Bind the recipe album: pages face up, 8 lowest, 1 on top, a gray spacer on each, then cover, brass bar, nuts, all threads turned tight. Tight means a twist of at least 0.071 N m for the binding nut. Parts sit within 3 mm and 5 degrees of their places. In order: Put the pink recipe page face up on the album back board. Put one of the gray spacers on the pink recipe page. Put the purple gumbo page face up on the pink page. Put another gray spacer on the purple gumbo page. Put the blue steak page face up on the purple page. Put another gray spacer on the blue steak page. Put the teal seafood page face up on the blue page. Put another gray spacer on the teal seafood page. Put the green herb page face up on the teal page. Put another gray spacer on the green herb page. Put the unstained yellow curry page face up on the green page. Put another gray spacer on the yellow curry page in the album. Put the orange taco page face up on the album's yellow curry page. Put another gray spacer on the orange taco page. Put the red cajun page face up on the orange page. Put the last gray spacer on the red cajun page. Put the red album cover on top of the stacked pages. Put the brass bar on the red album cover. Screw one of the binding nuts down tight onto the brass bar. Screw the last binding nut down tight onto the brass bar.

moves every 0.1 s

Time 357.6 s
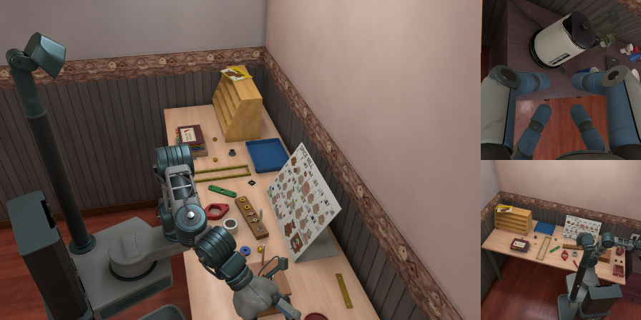C538 R530714361561569460454488412044t500469657i531500657m500532657r468500657e461660450

B514498467
B511498475
R500499501 B507499484
B503499493
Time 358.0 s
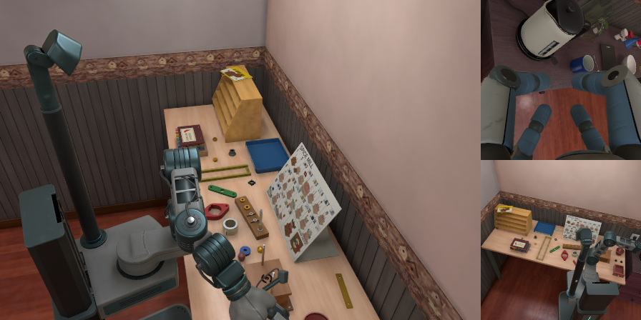C538 R527714354557569455447488416044t500469657i531500657m500532657r468500657e466660449

hold
hold
hold
B500500500
R503501501500499501500
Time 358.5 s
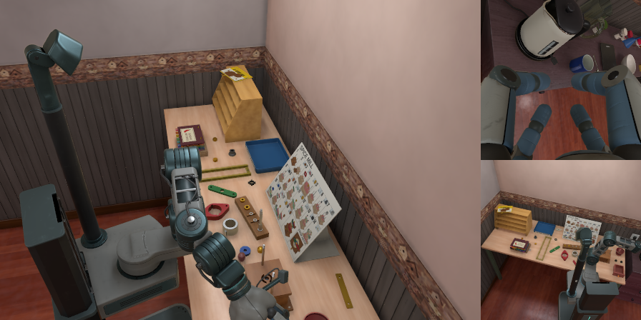C538 R527713354557568455447488416044t500469657i531500657m500532657r468500657e466660449

R510505502500497502500
R518509505501494504500
R526513508501491507500
R534517512501488509500
